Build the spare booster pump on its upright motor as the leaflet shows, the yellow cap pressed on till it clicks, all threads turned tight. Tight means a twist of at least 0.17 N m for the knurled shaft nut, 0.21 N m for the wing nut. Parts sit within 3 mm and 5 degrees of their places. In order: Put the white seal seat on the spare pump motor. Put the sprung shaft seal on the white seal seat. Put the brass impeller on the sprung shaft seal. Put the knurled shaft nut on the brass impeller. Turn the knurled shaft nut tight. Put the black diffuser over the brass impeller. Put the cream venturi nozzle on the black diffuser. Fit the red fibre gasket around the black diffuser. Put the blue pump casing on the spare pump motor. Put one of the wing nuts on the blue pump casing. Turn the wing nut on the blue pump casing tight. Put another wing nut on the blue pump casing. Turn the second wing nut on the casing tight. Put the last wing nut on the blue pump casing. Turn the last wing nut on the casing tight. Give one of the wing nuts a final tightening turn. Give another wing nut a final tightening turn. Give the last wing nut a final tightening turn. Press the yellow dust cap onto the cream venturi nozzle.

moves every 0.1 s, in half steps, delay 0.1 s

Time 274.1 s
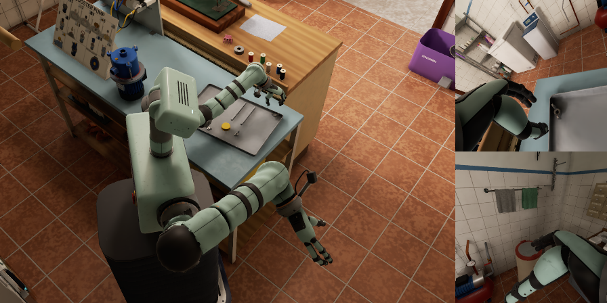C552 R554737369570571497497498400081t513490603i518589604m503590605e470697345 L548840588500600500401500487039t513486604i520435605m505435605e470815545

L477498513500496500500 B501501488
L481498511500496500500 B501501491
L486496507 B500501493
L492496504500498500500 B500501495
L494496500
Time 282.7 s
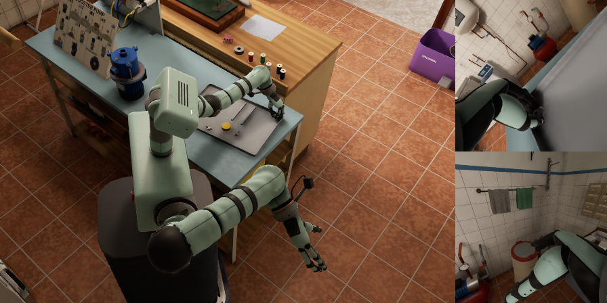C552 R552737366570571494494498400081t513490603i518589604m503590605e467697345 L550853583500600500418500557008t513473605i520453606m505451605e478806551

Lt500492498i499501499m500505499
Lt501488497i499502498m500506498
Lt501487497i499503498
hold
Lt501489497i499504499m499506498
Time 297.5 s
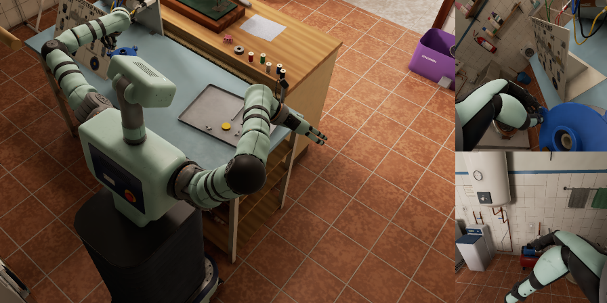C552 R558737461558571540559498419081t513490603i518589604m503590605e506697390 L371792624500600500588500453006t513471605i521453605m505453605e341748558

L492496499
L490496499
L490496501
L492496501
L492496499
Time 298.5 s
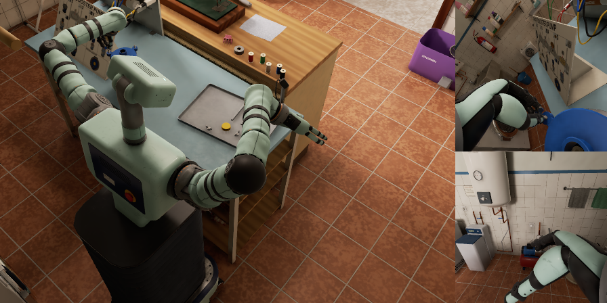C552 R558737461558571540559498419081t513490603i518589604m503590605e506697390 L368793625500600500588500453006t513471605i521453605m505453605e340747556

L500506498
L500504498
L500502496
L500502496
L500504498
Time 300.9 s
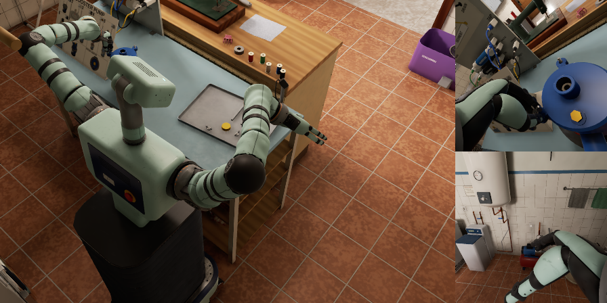C552 R558737461558571540559498419081t513490603i518589604m503590605e506697390 L368797625499600499469499405006t512471604i519453605m505453605e332727541

L502496496500592500500
L504496496500600498500t499492498i500504499m500504498
L506494496502570498500t500497499i500501499m500502499
L504494496t500501500i500499500m500499500
L504494496500506500500i500498500m500498500
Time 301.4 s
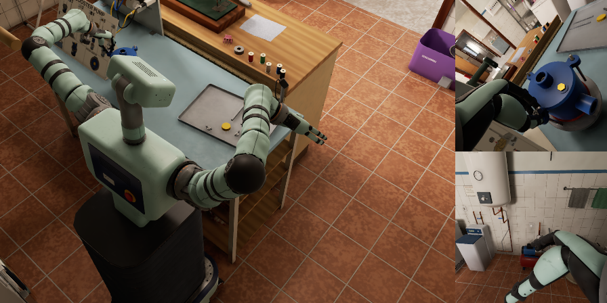C552 R558737461558571540559498419081t513490603i518589604m503590605e506697390 L368797625500600500414500449007t513473605i520454605m505453605e333735546

Lt500501499i500497500m500497500
Lt500501499i500497500m500497500
Lt500503499i500493500m500494500
L498498498t500506500i500492500m500492500
Lt500506500
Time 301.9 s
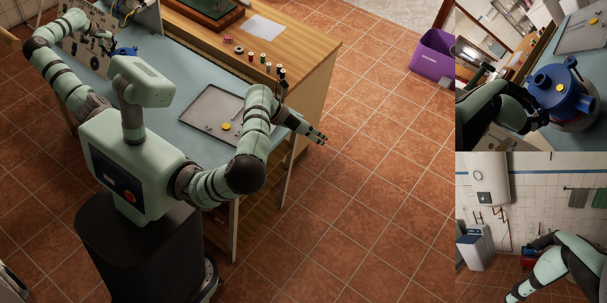C552 R558737461558571540559498419081t513490603i518589604m503590605e506697390 L369797625500600500413500450017t512477604i520448605m505447605e333736546

Lt500502501i500496501
L500494496500500502500
L498484494491500517500
L496470496484494529500
L494472500485456523500
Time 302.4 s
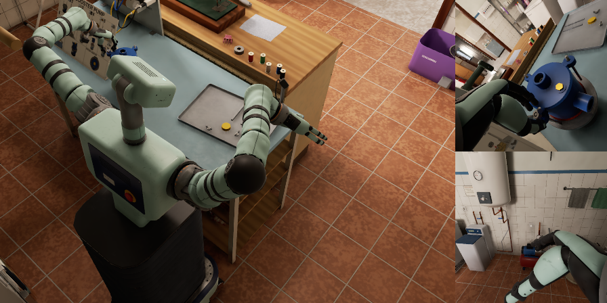C552 R558737460558571540559498419081t513490603i518589604m503590605e506697390 L368795624492600495414491450025t512480605i520442606m505442605e334737548

L496480500493414508500
L496482498500394502500
L494484494502390500500
L494490492502390500500
L496496492500390500500
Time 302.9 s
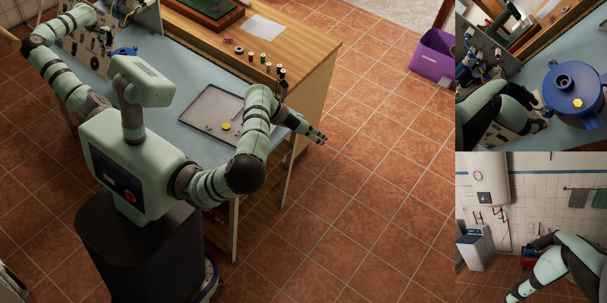C552 R558737460558571540559498419081t513490603i518589604m503590605e506697390 L366791624496598482482482403025t512480605i520442606m505442605e332731543

L497498492500390500500
L497498488500388500500
L501500484500388500500
L505504484500396502500e527534540
L505512488500434502500
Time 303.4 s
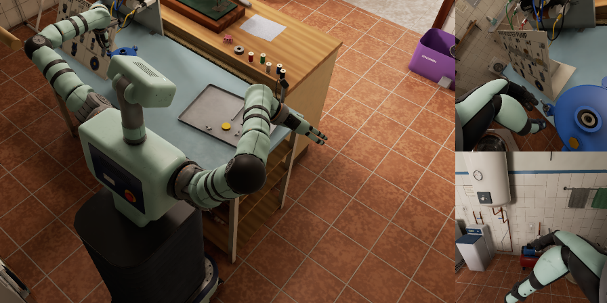C552 R558737461558571540559498419081t513490603i518589604m503590605e506697390 L366792621514598489576482437025t512480605i520442606m505442605e336738550

L504516494500480502500
L498512500498536502500
L494502506498584500500
L495496508500606500500
L499496508500610500500
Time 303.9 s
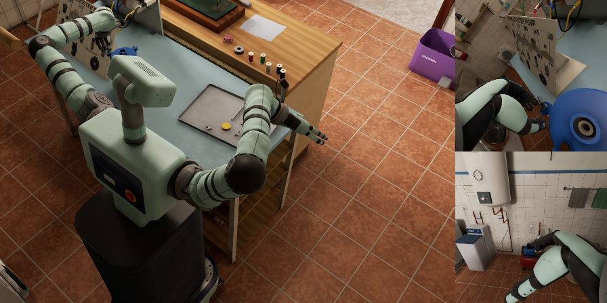C552 R558737461558571540559498419081t513490603i518589604m503590605e506697390 L366795622510598486560482422025t512480605i520442606m505442605e334735547

L504496508500610498500
L508496507500610498500
L508496503502608498500
L510496499502608498500
L508494496500610500500i501500499m501500500
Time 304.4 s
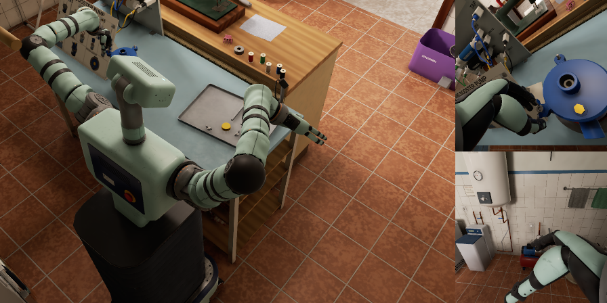C552 R558737461558571540559498419081t513490603i518589604m503590605e506697390 L367795624493598483463482409025t512480605i519442606m505442605e333733545

L506494494500610500500
L503496492500608498500i502500499
L499496490502598500500
L500486494502524500500i501501500
L502476498500434500500
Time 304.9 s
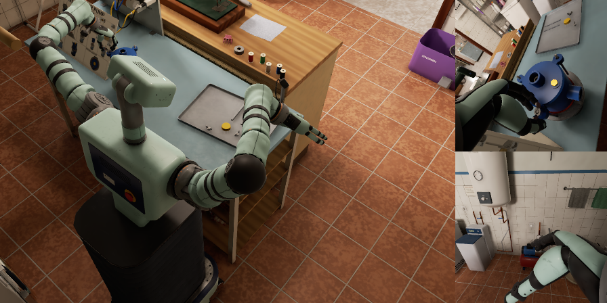C552 R558737461558571540559498419081t513490603i518589604m503590605e506697390 L367795624483599496405483475026t512480605i521441605m506442605e336740551

L498476498500392500500
L496484498500384500500i499500501
L496490500500382500500
L496496498500382500500i499500500
L496498494502384500500
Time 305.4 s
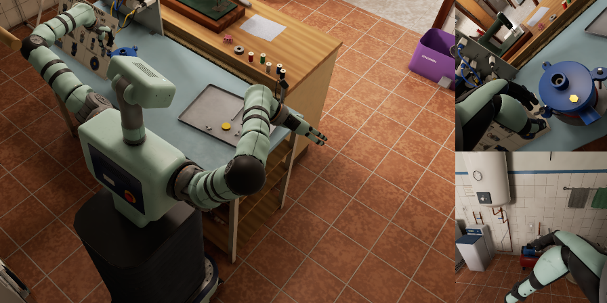C552 R558737460558571540559498419081t513490603i518589604m503590605e506697390 L367791624495598482472481406025t512480605i520442606m506442605e332732544

L494496492502384502500
L497494488502384502500
L501494484502382502500
L505498484502382502500
L509504485500390502500e535540548
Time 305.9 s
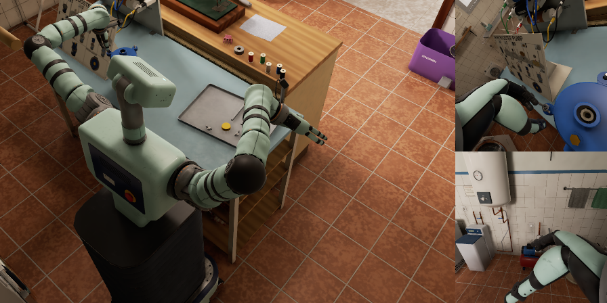C552 R558737460558571540559498419081t513490603i518589604m503590605e506697390 L367791621514598488573481434025t512480605i520442605m506442605e336738550

L507512492500430504500e528522532
L504516496500480504500e511508511
L496512500500538500500
L490502505500590500500
L491496509500614500500
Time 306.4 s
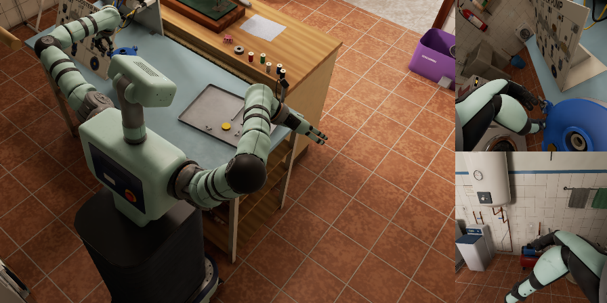C552 R558737461558571540559498419081t513490603i518589604m503590605e506697390 L367795621515598490584482449025t512480605i520442605m506442605e336738551

L497494510500618500500
L503494512502618498500
L507496512502618498500
L508496505502616498500
L510494501502616498500
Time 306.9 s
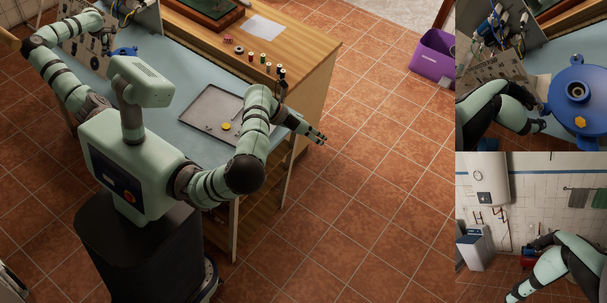C552 R558737461558571540559498419081t513490603i518589604m503590605e506697390 L366795624498598482490482402025t512480605i519442605m506442605e332732544

L508494497502616500500i501500501
L506494494500618500500
L503494492500618500500
L501496490502612498500i501501500
L499498492500572498500i501501499
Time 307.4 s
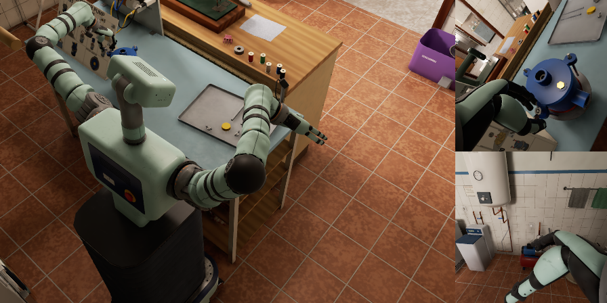C552 R558737461558571540559498419081t513490603i518589604m503590605e506697390 L367795624484598494408482465026t512480605i520441606m506442605e337741552

L500496494500526500500
L500496494i501501499
hold
Li500502500
L500494496500492502500i499503500
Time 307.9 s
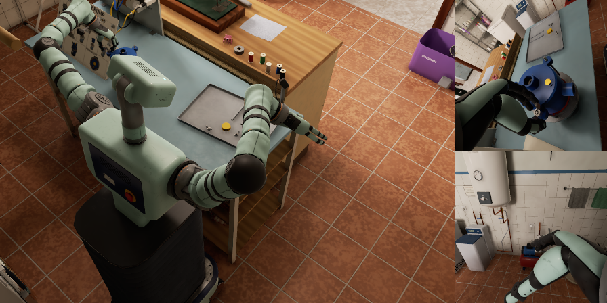C552 R558737460558571540559498419081t513490603i518589604m503590605e506697390 L367795624483599498402483486026t512480605i521440605m506442605e338742553

L500486500500450502500
L500478502500406500500
L498478500500388500500
L498482498502384500500i500499500
L498490498502384500500
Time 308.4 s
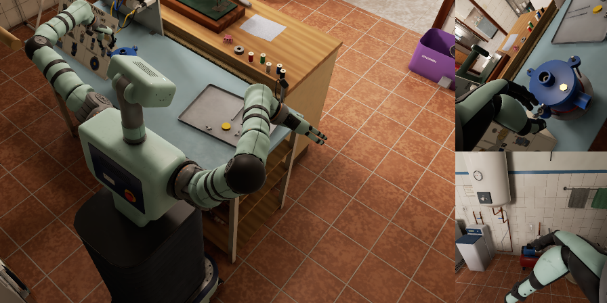C552 R558737460558571540559498419081t513490603i518589604m503590605e506697390 L367792624487598486435481426024t512480605i520443605m506442605e333733545

L496494496502384498500
L496496494502384500500
L495496490502384502500
L497494486502384502500
L501494484502382500500
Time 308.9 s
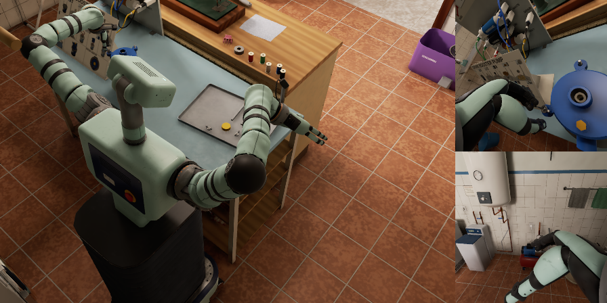C552 R558737461558571540559498419081t513490603i518589604m503590605e506696390 L366791623507598483538482409025t512480605i520442605m506442605e334734546

L505500484500382502500
L509506485498394502500e535542548
L509512491500436502500
L504516496500486502500
L494510500498546502500
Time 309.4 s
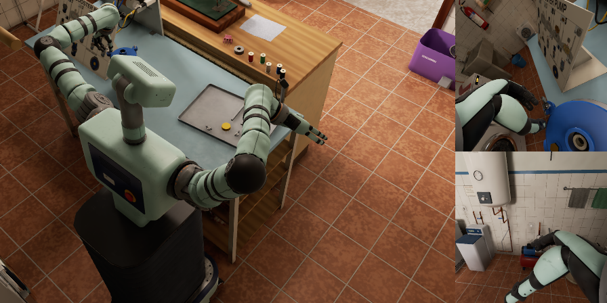C552 R558737461558571540559498419081t513490603i518589604m503590605e506696390 L368794621517598495593482469025t512480605i520442605m506442605e339742554

L490500507500594500500
L493496508500614500500
L497494510500618500500
L503494510500618498500
L509496509502618498500
